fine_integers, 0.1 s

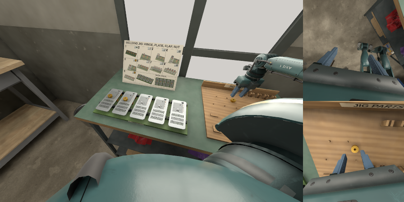R 291 -695 70, 1 1 -100, -43 -90 -1, 43. L 309 331 209, 0 0 -100, -5 -100 0, 94. Base. Head -25 46. Camera 102 -35 482, 63 -30 -72, -43 -90 0
29075,-69479,7031,-30534,6902,-46,4251,30914,33063,20893,31372,-777,-10,9430,0,0,0,-4394,7995

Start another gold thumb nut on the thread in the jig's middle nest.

28914,-69752,6300,-30653,6712,-28,4251,30935,33084,20875,31374,-776,-18,9430,3,4,0,-4392,7995
